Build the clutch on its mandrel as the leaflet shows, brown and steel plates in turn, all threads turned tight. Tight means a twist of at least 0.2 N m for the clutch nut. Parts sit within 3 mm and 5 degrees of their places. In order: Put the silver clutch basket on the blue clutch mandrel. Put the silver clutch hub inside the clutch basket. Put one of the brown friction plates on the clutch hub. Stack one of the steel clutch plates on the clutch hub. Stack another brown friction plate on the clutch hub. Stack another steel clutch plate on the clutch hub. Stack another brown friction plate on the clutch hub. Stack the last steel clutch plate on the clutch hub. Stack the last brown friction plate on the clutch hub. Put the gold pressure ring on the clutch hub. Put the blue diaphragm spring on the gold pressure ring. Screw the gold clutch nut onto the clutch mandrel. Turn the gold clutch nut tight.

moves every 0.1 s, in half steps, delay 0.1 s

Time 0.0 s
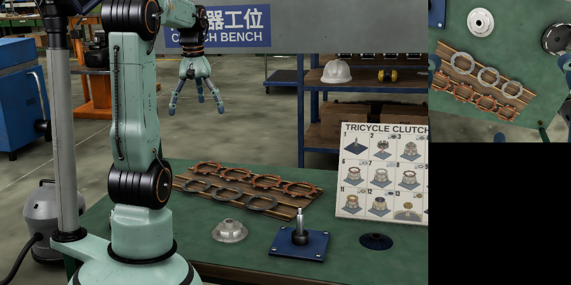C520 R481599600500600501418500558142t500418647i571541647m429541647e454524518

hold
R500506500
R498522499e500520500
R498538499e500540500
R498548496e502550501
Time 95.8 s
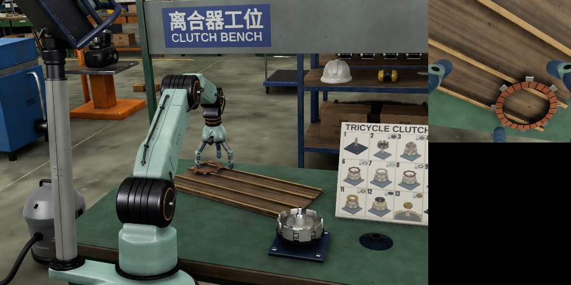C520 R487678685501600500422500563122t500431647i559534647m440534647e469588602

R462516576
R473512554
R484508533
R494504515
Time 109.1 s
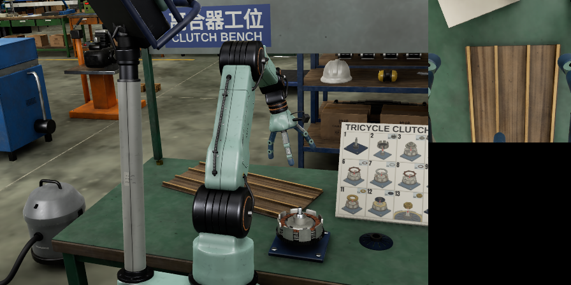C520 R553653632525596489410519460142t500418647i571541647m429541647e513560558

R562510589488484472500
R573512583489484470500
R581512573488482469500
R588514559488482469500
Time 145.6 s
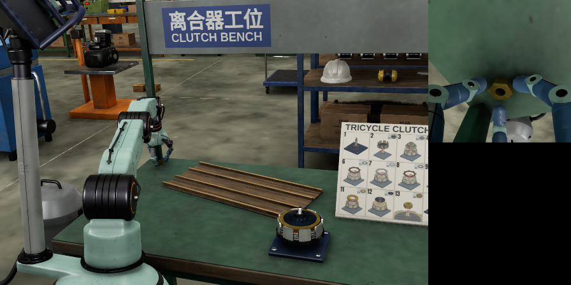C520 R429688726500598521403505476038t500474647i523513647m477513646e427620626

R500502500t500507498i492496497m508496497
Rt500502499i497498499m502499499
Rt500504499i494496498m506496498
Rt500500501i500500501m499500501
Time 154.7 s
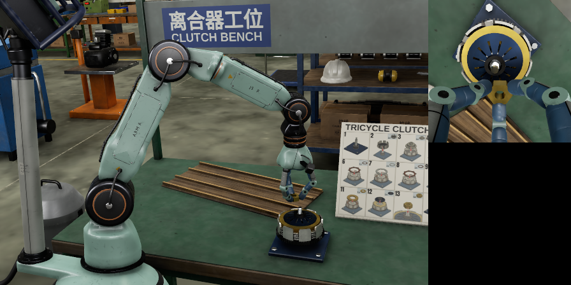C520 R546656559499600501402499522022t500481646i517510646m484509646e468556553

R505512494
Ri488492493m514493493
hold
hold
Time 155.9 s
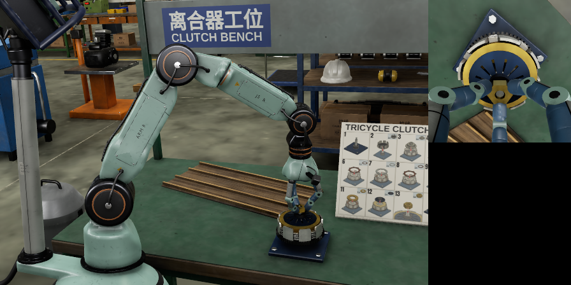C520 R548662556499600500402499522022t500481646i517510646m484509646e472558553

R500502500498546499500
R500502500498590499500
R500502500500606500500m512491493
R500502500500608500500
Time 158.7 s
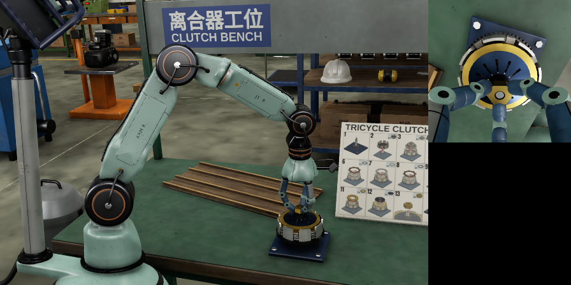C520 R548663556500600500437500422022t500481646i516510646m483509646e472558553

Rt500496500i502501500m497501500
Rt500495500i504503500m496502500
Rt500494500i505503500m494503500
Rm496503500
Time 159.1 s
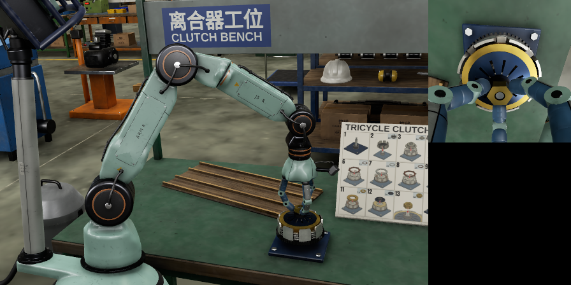C520 R548663556500600500428500431029t500478646i519511646m481511647e472558553

R500498500500492500500t500498500
R500498500500456500500
R500500500502416501500
R500500500502398501500
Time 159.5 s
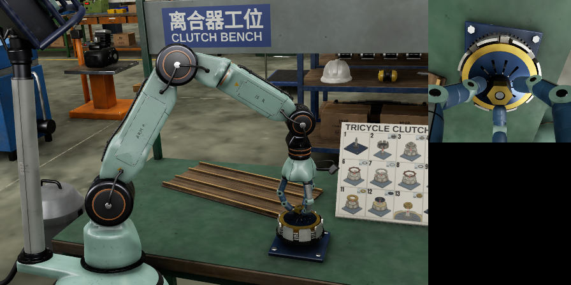C520 R548663556500600500439500421038t500474646i523513646m477513647e472558553

R500500500501394498500
R500500500501392498500
R500500500500392500500
R500500500500394500500
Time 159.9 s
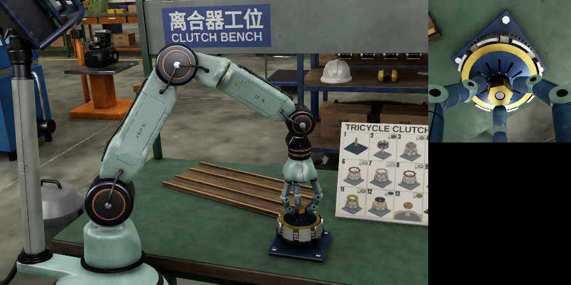C520 R548663556500600500503500400038t500474646i523513646m477514647e472558553

R500500500502394501500
R500500500502392501500
R501500498500392500500
R500500500500394500500
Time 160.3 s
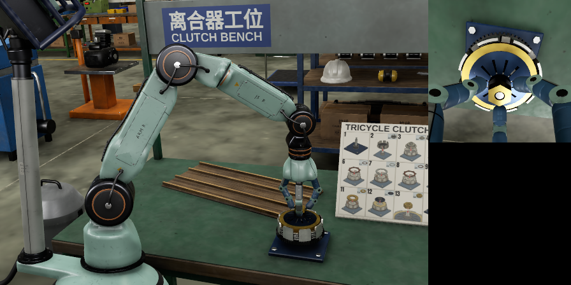C520 R548663556500600500575500433038t500474646i523513646m477514647e472558553

R500500500500392500500
R500500500502392501500
R500500500502392501500
R500500500501394498500
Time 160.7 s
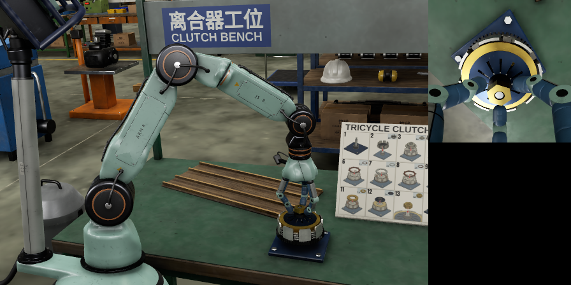C520 R548663556500600500600500508038t500474646i523513646m477514647e472558553

R500500500501394498500
R500498500500392500500
R502500501500394500500
R500500500500392500500
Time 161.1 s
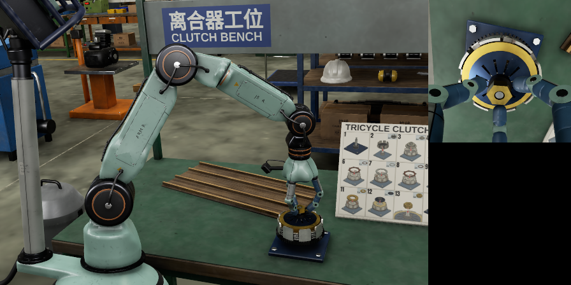C520 R548663556500600500555500584038t500474646i523513646m477514647e472558553

R500500500500392500500
R500500500500392500500
R500500500500392500500
R500500500502392501500
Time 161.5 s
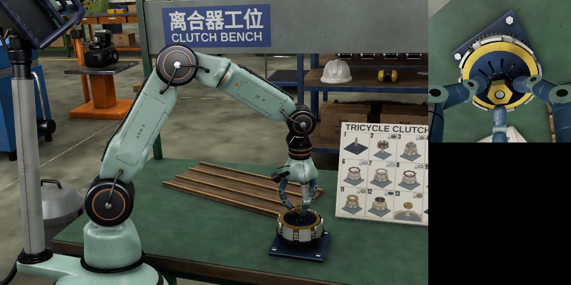C520 R548663556500600500477500597038t500474646i523513646m477514647e472558553

R499500502502394501500t500505500i497498500m504497500
R499500502501396498500
R500498500501400498500t500505500i497498500m504497500
R500498500500438500500t500505500i496498500m505498500
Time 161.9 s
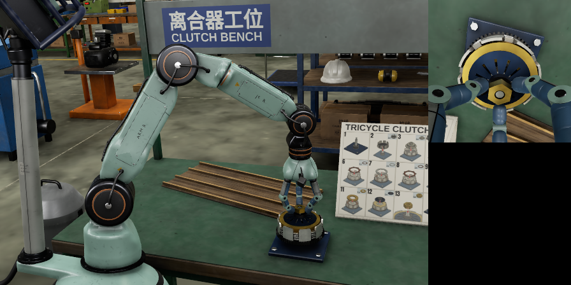C520 R548663556500600500414500551032t500477646i521512646m479512647e472558553

R500500500500476500500t500505500m505498500
Rt500499500i496498500m505498500
Rt500501499i499499499m501499499
R500502500500508500500t500506497i494497497m506496496
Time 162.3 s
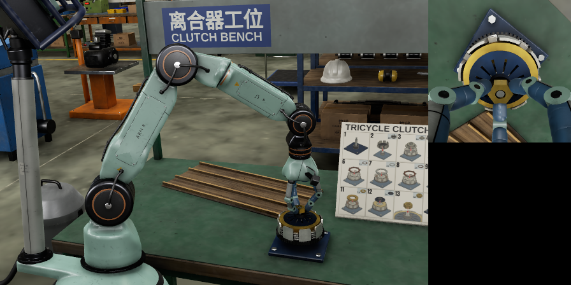C520 R548662556500600500403500524025t500480647i519511647m483510647e472558553

R500502500500546500500t500511496i490494495m511494494
R500500500500586500500t500512495i487493494m513492493
R500500500499604502500
R500500500499606502500
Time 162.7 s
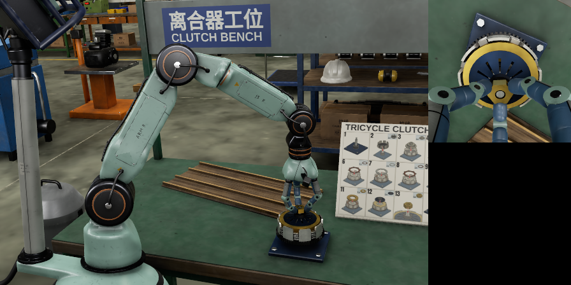C520 R548663556500600500417500556022t500481646i518510646m485510646e472558553

R500500500498608499500
R498500499498606499500
R498500499500606500500
R500500500500608500500
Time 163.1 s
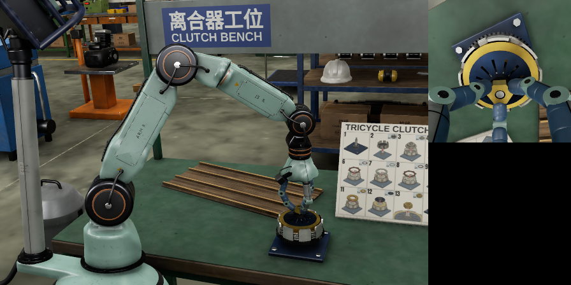C520 R548663556500600500482500598022t500481646i517510646m484509646e472558553

R499500502500608500500
R499500502500606500500
R499500502500608500500
R499500502500608500500
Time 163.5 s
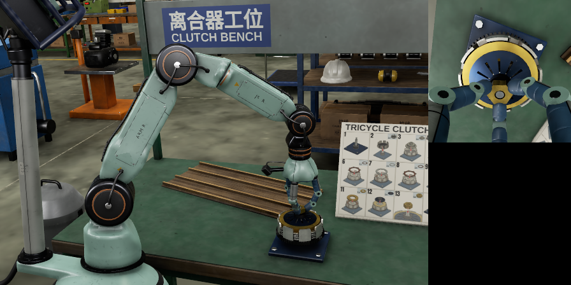C520 R548663556500600500559500581022t500481646i517510646m484509646e472558553

R499500502500608500500
R499500502500606500500
R499500502500606500500
R499500502500606500500
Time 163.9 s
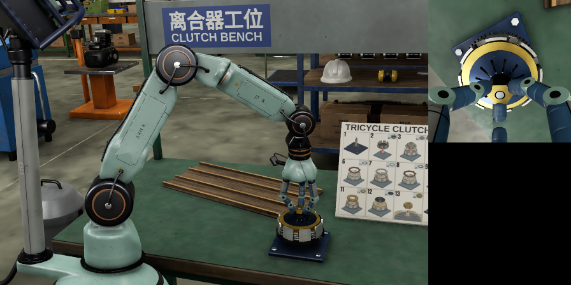C520 R548663556500600500599500513022t500481646i517510646m484509646e472558553

R500500503500608500500
R500500503500608500500
R502500501500608500500
R502500501500608500500
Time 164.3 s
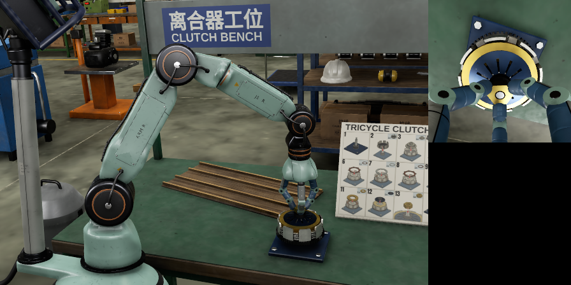C520 R548663556500600500578500437022t500481646i517510646m484509646e472558553

R502500501500608500500
R502500501500608500500
R502500501498608499500
R502500501497606500500
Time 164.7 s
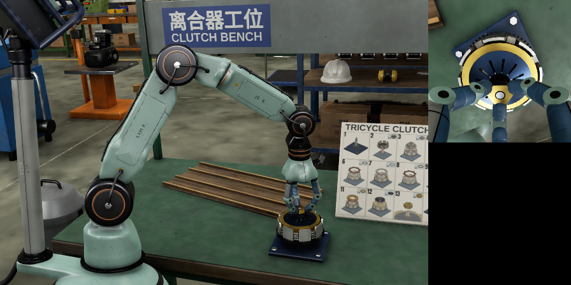C520 R548663556500600500508500400022t500481646i517510646m484509646e472558553

R502500501500606500500
R500500500500600500500t500508497i491494496m509493496
R500500500500566500500t500503499i497498499m503497499
R500500500500526500500t500499500i501501500m499500500
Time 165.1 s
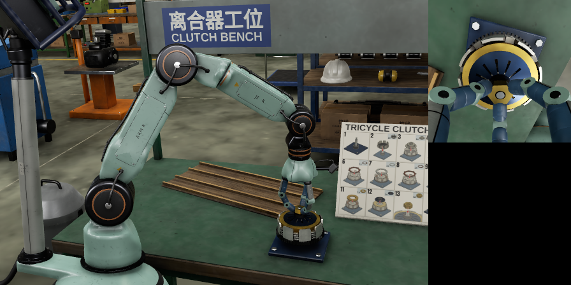C520 R548663556500600500435500424022t500481646i517510646m484509646e472558553

Rt500497500i502502500m497502500
Rt500495500i504502500m496502500
Rt500494500i505503500m494503500
Ri503501500m496502500
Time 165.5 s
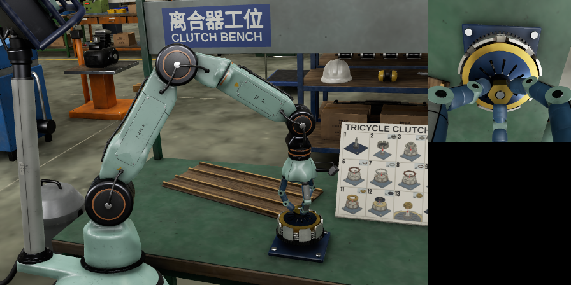C520 R548663556500600500426500432029t500478647i520512646m481511647e472558553

R500500500500494500500
R500500500500456500500
R500500500500414500500
R500500500500396500500
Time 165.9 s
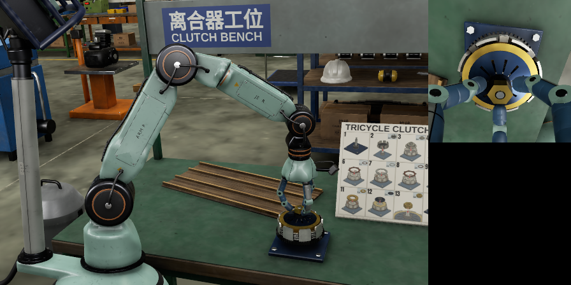C520 R548663556500600500437500422037t500474647i523513646m478513647e472558553

R500498500500392500500
R500498500500392500500
R500500500503392500500
R500500500502394501500
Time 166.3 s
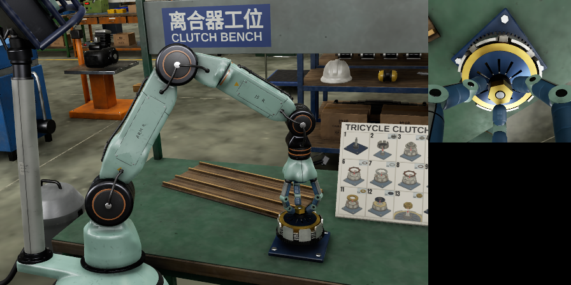C520 R548663556500600499511499401037t500474647i523513646m477513647e472558553

R501500498500392500500
R501500498500390500500
R500500500502392501500
R500500500502394501500
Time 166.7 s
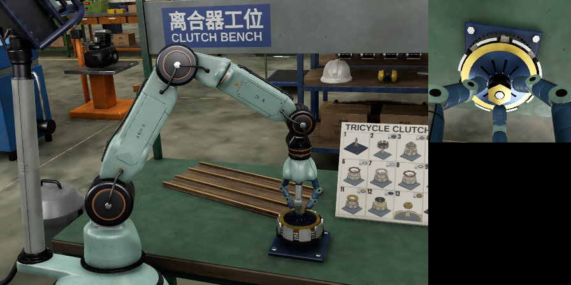C520 R548663556500600500580500440037t500474647i523513646m477513647e472558553

R500500500501394498500
R500500500501394498500
R500500500500394500500
R501500498500392500500
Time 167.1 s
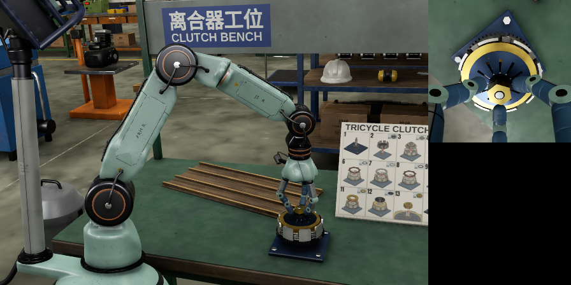C520 R548663556500600500599500517037t500474647i523513646m477513647e472558553

R500500500500392500500
R500500500500392500500
R500500500500394500500
R500500500502394501500
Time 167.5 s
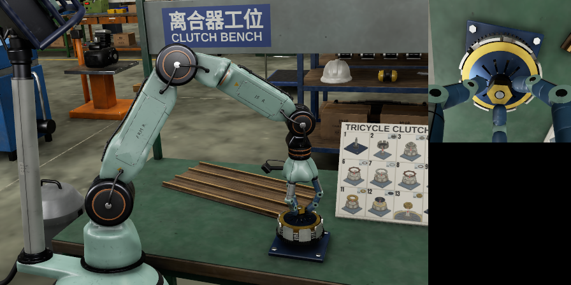C520 R548663556500600500556500583037t500474647i523513646m477513647e472558553

R500500500502392501500
R500500500500392500500
R500500500500394500500
R499498502501394498500
